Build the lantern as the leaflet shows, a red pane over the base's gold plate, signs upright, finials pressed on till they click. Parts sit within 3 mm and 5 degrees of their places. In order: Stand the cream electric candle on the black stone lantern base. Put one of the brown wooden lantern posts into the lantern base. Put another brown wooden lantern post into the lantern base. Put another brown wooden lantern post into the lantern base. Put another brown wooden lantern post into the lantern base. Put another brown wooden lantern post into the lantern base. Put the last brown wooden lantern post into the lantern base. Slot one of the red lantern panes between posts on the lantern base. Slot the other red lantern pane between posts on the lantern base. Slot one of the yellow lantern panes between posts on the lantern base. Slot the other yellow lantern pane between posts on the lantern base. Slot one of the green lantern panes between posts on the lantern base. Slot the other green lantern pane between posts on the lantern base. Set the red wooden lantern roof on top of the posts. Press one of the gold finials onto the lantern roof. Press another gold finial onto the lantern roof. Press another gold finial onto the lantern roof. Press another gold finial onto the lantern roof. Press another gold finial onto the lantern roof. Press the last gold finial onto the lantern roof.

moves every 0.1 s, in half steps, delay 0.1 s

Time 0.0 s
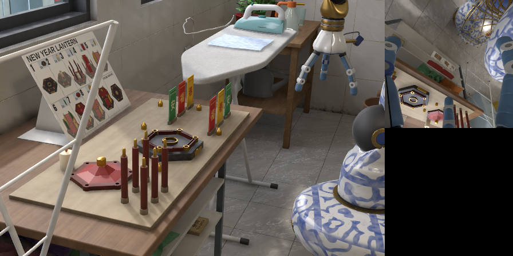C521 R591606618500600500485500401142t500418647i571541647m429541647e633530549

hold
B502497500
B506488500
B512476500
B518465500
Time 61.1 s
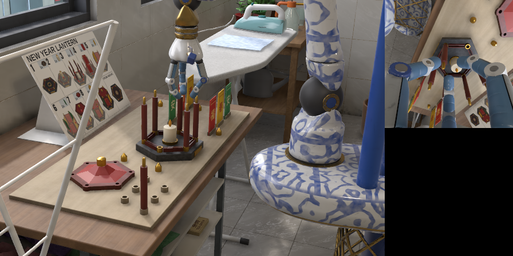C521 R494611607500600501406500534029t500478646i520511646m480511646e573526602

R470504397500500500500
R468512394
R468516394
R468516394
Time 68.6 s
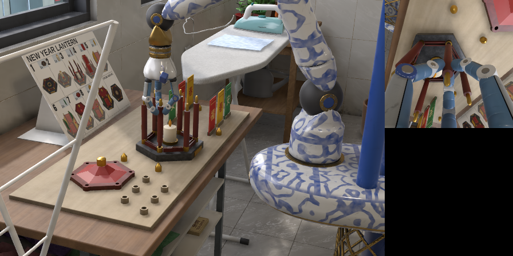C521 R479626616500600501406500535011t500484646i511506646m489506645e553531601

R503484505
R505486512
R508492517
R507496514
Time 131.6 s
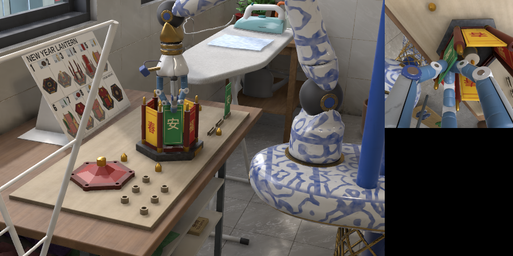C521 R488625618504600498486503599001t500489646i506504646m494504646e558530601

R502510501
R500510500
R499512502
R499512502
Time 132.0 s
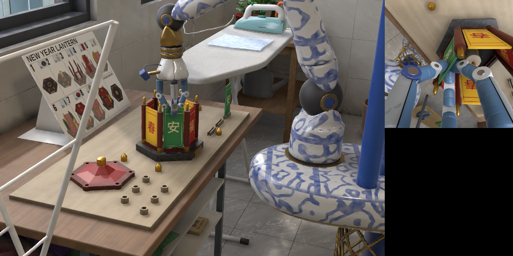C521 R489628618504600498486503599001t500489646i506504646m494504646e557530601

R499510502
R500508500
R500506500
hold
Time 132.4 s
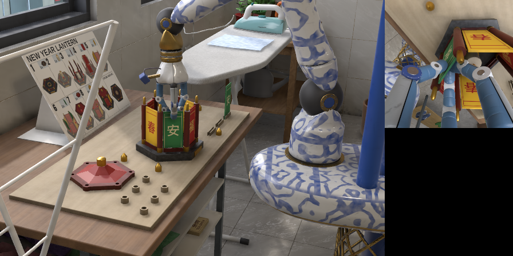C521 R488630618504600498486503599001t500489646i506504646m494504646e556530601

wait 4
R501502498
hold
hold
hold
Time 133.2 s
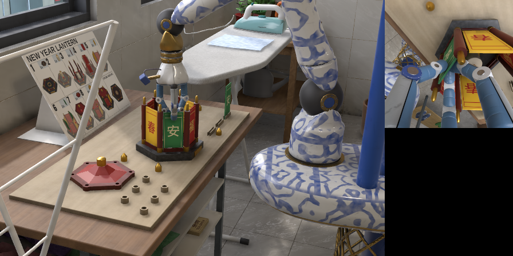C521 R489630618504600498486502599003t500488647i507504646m493505647e556530601

Rt500503499i496498498m504497498
Rt500499500i499500500m501500500
Ri501500500m499500500
Rt500499500i502501500m498501500
Rt500498499
Rt500497500i503501500m497501500
Rt500494500i507504500m493504500
Rt500496500
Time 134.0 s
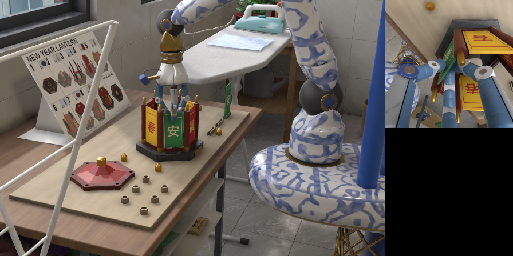C521 R489631618504600498486502599011t500484647i510506646m490506646e556530601

Rm495503500
Rm497501500
hold
Ri501500500
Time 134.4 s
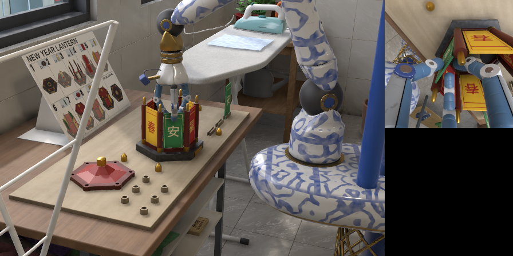C521 R489630618504600498486502599020t500482646i515509646m484509646e556530601

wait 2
Rt500505500i496498500m504498500
hold
Rt500505500i496498500m504498500
Rt500505500i496498500m504497500
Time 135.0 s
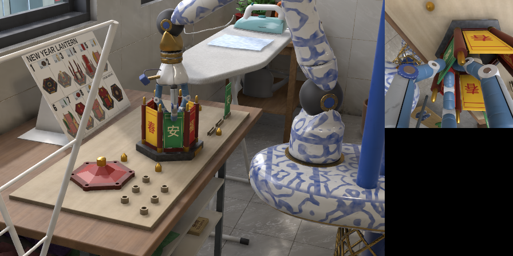C521 R489630618504600498486502599012t500487646i512507646m488507647e556530601

Rt500505500i496498500m504497500
Rt500505500i496498500m504497500
Rt500499500i498498500m505497500
Ri501500499m506496499
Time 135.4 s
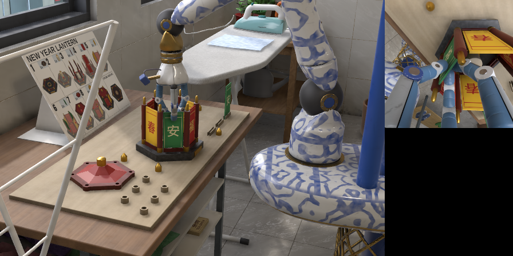C521 R489630618504600498486502599005t500489647i509506647m491506648e556530601

Rt500503499i498498499m502498499
Rt500508497i494496497m505496496
Rt500510496i491494495m508495494
Rm508494494
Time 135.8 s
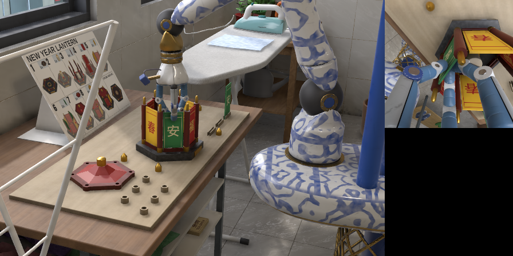C521 R489630618504600498486502599002t500490647i507505646m494505647e556530601

Ri493495496
hold
Rm506494496
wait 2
R500498500
R500492500
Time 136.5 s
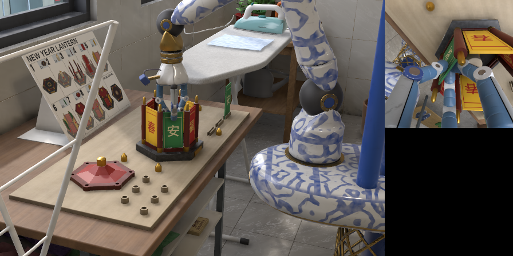C521 R489630618504600498486502599001t500490647i507505646m494505646e556530601

hold
R499502502
R499508504
hold
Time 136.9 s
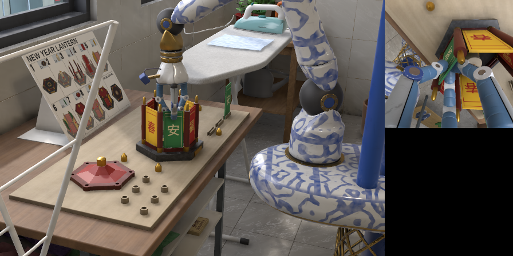C521 R488630618504600498486503599001t500490647i507505646m494505646e556530601

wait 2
Rt500507497i494496497m505495497
Rt500503499i498498499m502498499
Rt500499500i501500500m499500500
Rt500499500i501500500m499500500
Rt500498500i502501500m498501500
Rt500498500i502501500
Rt500495500i505503500m494503500
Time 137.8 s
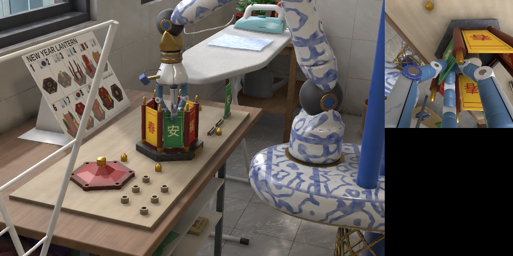C521 R488631619504600498486502599006t500488648i508506646m492506647e556530601

Rt500494499i506503500m493503500
hold
Rt500498499i504501500
hold
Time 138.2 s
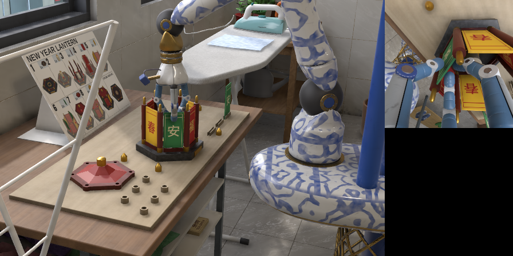C521 R488631619504600498486502599017t500482647i513509646m486509647e556530601

Rm499500500
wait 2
R500476500t500498501i502501501m498501500
R503452503500498500500
R511434520499488502500t500499500
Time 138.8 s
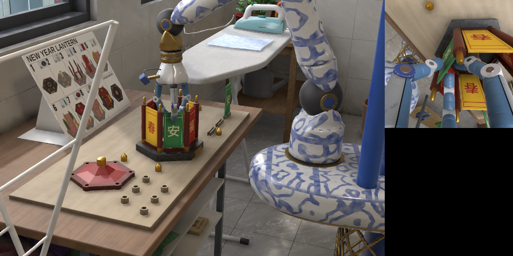C521 R488628619504600498486502599022t500481647i516509647m484510647e558529602

R520430541499476502500
R534446567499470502500
R543466588500468500500
R548486598500466500500
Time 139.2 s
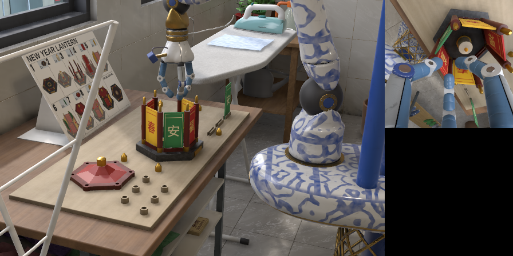C521 R494615629503600498469502595023t500480647i517510647m483510647e566527605

R548498600500466500500
R550504600499468502500
R550508600501468502500
R548512598502466501500
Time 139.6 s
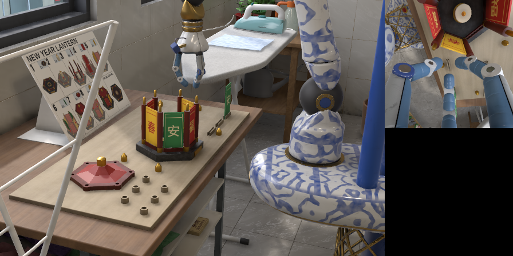C521 R504615650502600498448503585023t500480647i517510647m483510647e568527609

R548516598502466501500
R548518600502466501500
R548518600501466502500
R548518598501466502500
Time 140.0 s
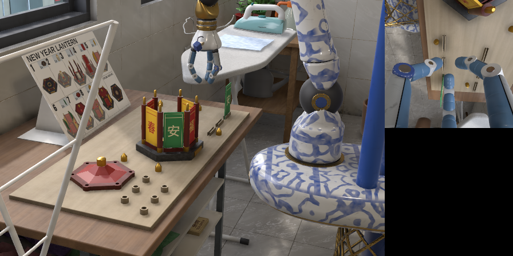C521 R513618668502600499431502572023t500480647i517510647m483510647e565528613

R548520600501466502500
R548520598502466501500
R546522597502468501500
R544524592503470503500
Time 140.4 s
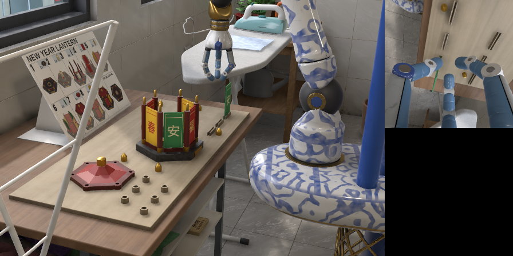C521 R525622692501600499413501550023t500480647i517510647m483510647e558533625

R538526581503472503500
R529522555502480501500
R515518531502490501500
R505510512
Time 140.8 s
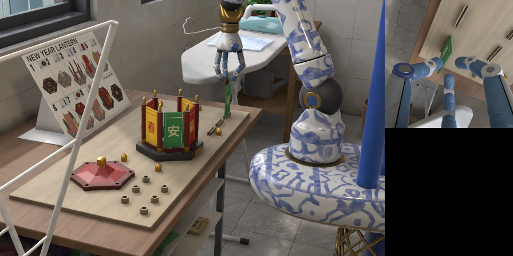C521 R532627706501600500406501535023t500480647i517510647m483510647e556537634

hold
hold
hold
hold
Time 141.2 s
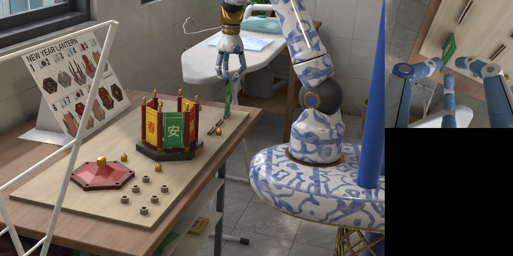C521 R532628707500600501406500534023t500480647i517510647m483510647e556537634

R500510500
R500520500t500503500i497498500m503498500
R498528499t500505500i495497500m505497500
R498530499t500505500i495497500
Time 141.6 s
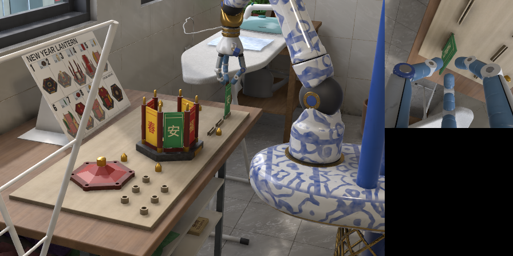C521 R532632707500600501406500534018t500483647i515508647m485509647e555537635

R500524500t500505500i494497499m505497499
R500516500t500505500i494497499m505497499
R501508498t500505500i495497500m505497500
Rt500505500i496497500
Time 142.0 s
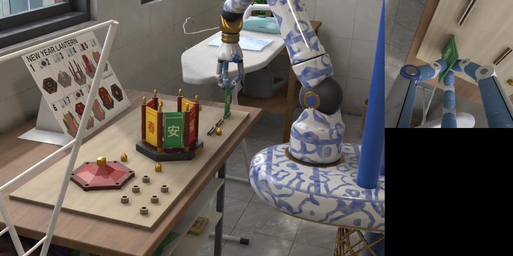C521 R532636707500600501406500534006t500489647i509506647m491506647e554538636

Rt500499500i495497500m499500500
Rt500503498i497497498m503498498
Rt500507496i494495495m507495495
Rt500509496i492495494m509495495
Rm507495496
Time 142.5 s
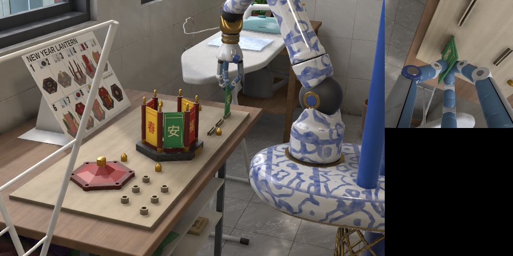C521 R532636707500600501406500534002t500490647i506505646m493505646e554538636

Rt500507497
R500496500i493494495
R500478500
R499454498500504500500
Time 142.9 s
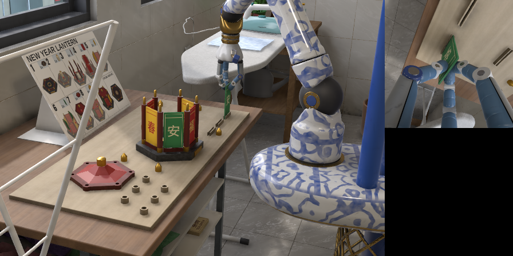C521 R532635707500600501406500534001t500490647i506505646m493505646e554538636

R488434484500514500500
R473426468498526499500
R460428450498534499500
R451434437498536499500
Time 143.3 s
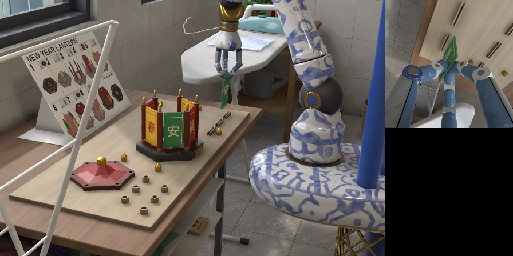C521 R528621702500600501411500546001t500490647i506504646m493505646e557534628

R444440429498536499500
R443446427496536499500
R441450426496536499500
R442452424496536499500
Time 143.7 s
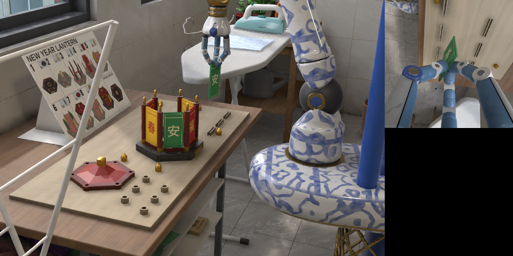C521 R517609688500600500427500568001t500490647i506504646m493505646e560530619

R440452422498538499500
R438454421498538499500
R440456424496536499500
R439458426496536501500
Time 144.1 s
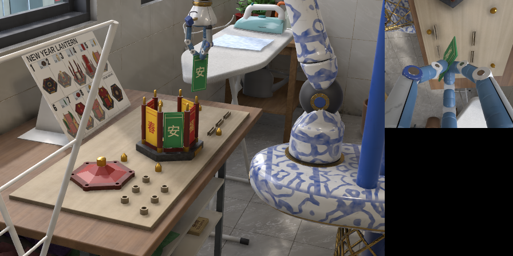C521 R506600673500600499445500583001t500490647i506504646m493505646e562529614

R440456424496536501500
R440458424496536499500
R443470427498534499500e477506477
R447492434498532499500
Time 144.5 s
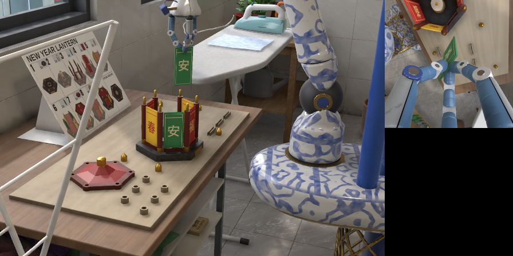C521 R491590655499600497471502596001t500490647i506504646m493505646e558530609

R462528450498520499500
R478566473
R489592489
R495602497
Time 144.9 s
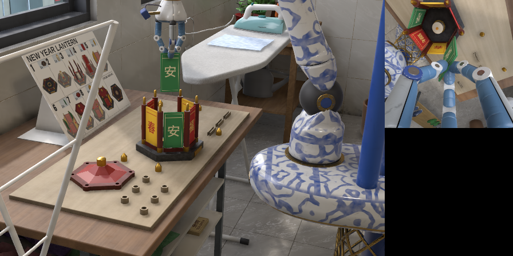C521 R484599646499600497483503598001t500490647i506504646m493505646e555531607

R500598500
R502588501
R502562501
R500538500
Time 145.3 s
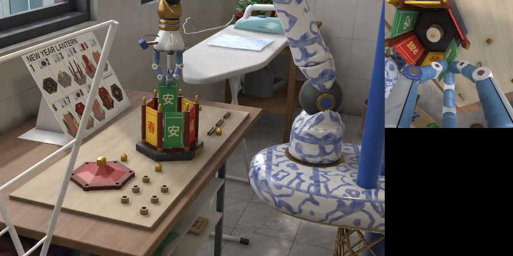C521 R484617646499600497483503598001t500490647i506504646m493505646e552532607

R500516500
R500504500499500502500
hold
hold
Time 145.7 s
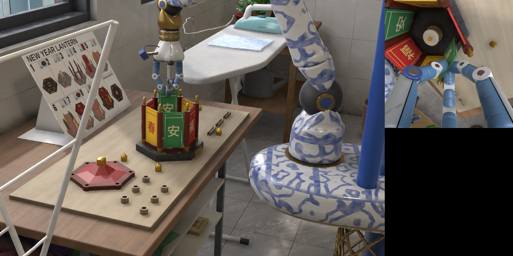C521 R484622646499600497483503598001t500490647i506504646m493505646e550533607

hold
hold
R499500502
R500502506
R499506510
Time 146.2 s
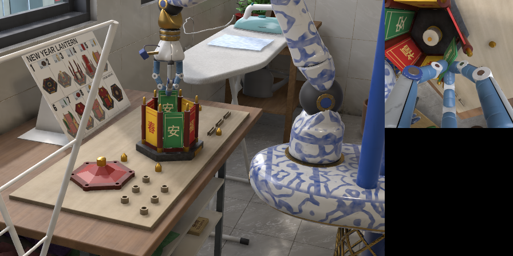C521 R484622647498600496483503598001t500490647i506504646m493505646e550533607

R499506510
R499506510498500499500
R499506510
R499506510
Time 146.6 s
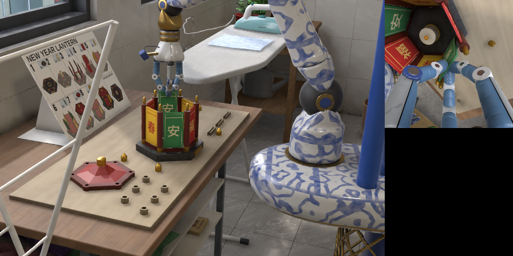C521 R484623649499600495483504598001t500490647i506504646m493505646e549534608

R499504510
R502506509
R500508506498500499500
R499510502
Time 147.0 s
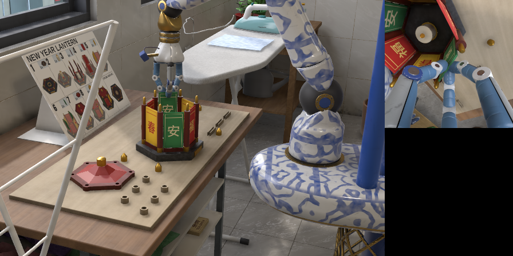C521 R484625650499600495483504598001t500490647i506504646m493505646e548534609

R500512500
R501512498
R500510500
R500510500
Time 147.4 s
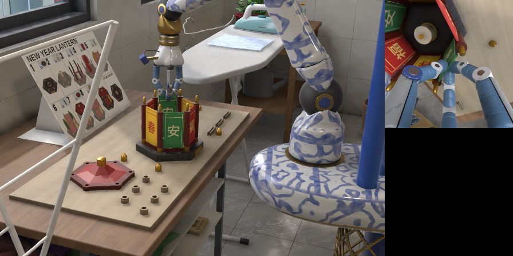C521 R484627650499600495483505598001t500490647i505504646m493505646e546535610

R499510502
R499512502
R499510502
R500500500i494495496
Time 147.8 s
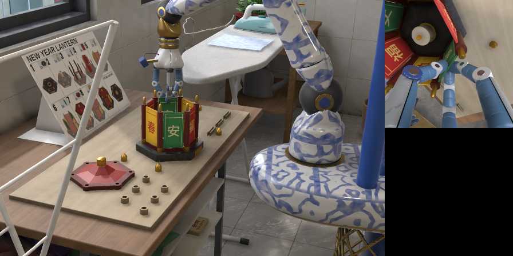C521 R484629651499600495483505598001t500490647i505504646m493504645e545535610

R500498500
hold
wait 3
R500490500
R500482500
